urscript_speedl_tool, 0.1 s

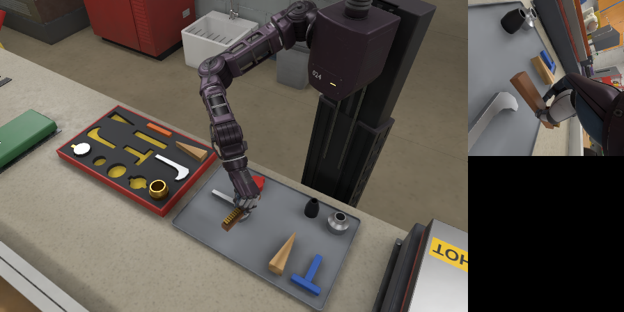R 18 763 526, -26 92 -28, 75 1 -66, 10, tips 13 23 105, 13 54 105, 6 37 56, -8 34 50, -18 34 45. Base. Camera 849, 0 73 69, 100 0 0

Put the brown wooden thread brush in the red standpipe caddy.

speedl(in_tool([-0.004, -0.224, -0.003, 0.32, 0.06, 0.65]), a=5)
rq_move(255)
set_thumb([0.000, 0.000, 0.000])
set_index([0.000, 0.000, 0.000])
set_middle([0.000, 0.000, 0.000])
set_ring([0.000, 0.000, 0.000])
set_little([0.000, 0.000, 0.000])
set_base([0.000, 0.000, 0.00])
